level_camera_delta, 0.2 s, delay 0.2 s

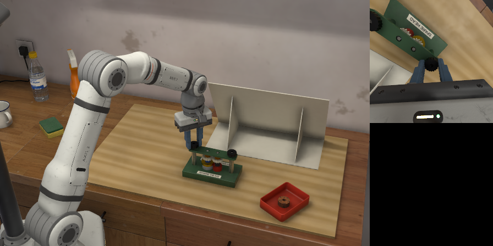R 6 953 1325, 0 100 0, -92 0 -39, 28. Base. Camera 1077, -1 55 83, 100 2 0

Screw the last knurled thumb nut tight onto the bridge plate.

R500500500499603501495 B500500500
